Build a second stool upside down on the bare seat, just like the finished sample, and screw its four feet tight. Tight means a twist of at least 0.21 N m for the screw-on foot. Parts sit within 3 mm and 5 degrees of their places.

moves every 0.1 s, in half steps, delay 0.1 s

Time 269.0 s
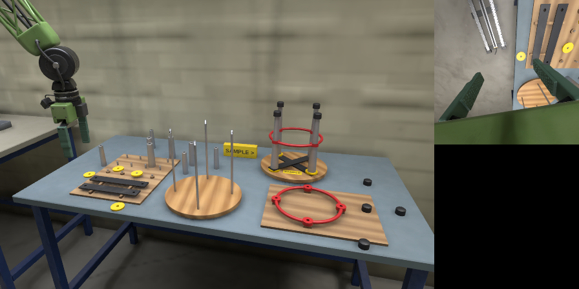C521 R395584459500600500503500600104e329428441

hold
B500500506
B500500520
B500500537
B500500551
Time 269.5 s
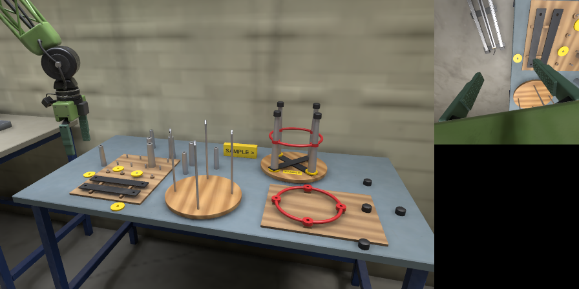C521 R393584470500600500497500600104e327428448

B500500559
B500500560
B500500554
B500500541
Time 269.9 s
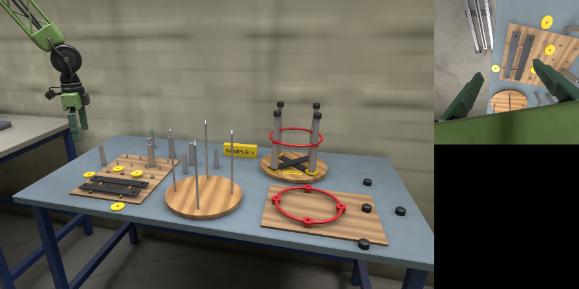C521 R380584499500600500479500598104e320428466

B500500523
hold
hold
hold
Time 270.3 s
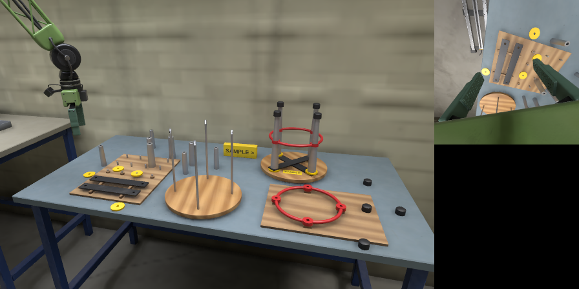C521 R377584505500600500475500597104e318428470

hold
hold
R507516496500502500460
R519536493500506500460
R530562487500514500460
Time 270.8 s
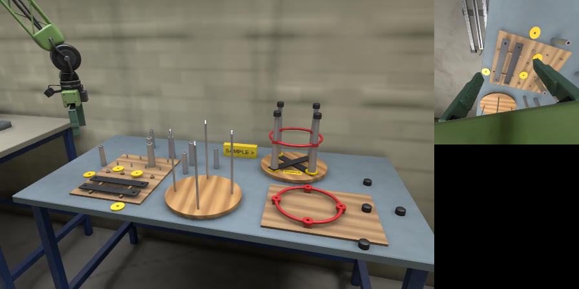C521 R378585505500600500476500597103e319428470

R539578485500524500460
R543588482500532500464
R545592481500534500500
R543594482500534500500
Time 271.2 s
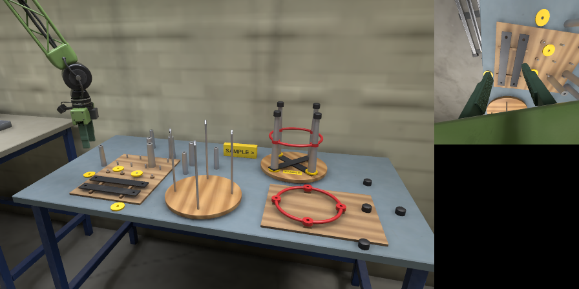C521 R386601502500600500493500600051e334439473

R543596482500534500500
R541592482499532498500
R535584484499526498500
R524566489500518500500
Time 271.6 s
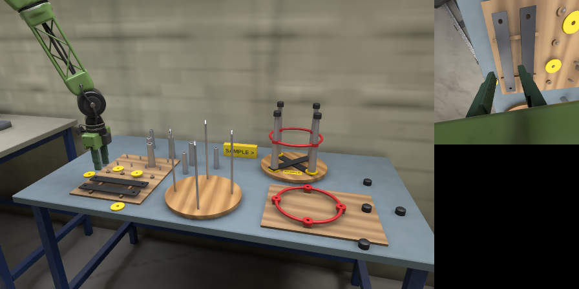C521 R395622498499600500519500598044e351455476

R515544494
R508520498501502498500
R502506499
hold
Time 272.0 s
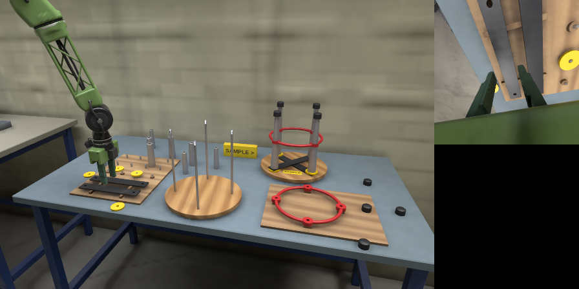C521 R399633496500600500527500596044e359463477

hold
R500518500
R502538499498498501500
R502546501
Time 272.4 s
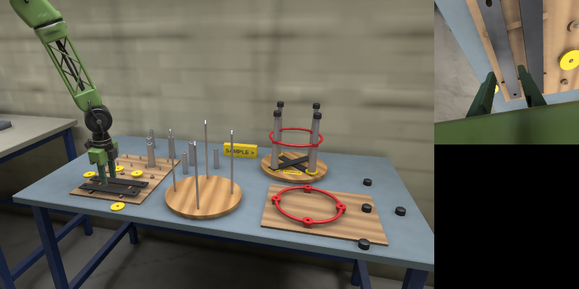C521 R399634496500600500527500596044e360464478

R500540500
R499528498
R500520500
R498508501
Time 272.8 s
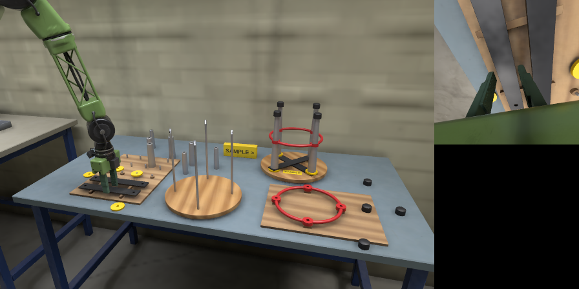C521 R400644496500600499526501597044e365472480

hold
R500500500
R500500500500500500460
R500500500500500500460
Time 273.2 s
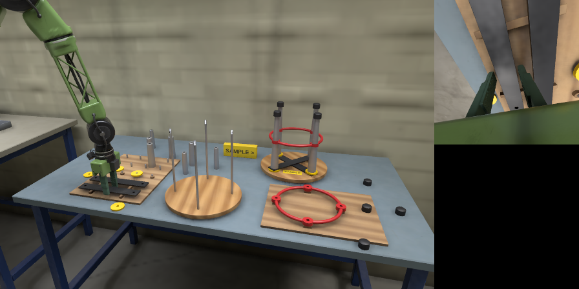C521 R399644496500600499526501597044e365472480

R500500500500500500460
R500500500500500500464
hold
hold
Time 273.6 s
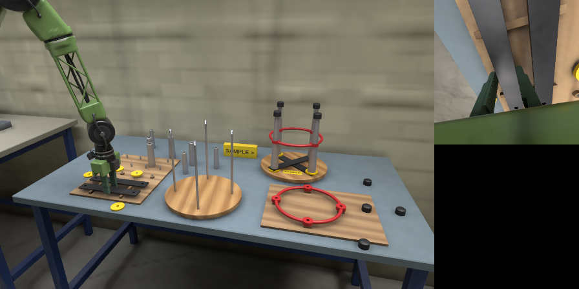C521 R399644496500600499526501597036e365472480

hold
hold
R500482500
R502460499
R504430501500506500500
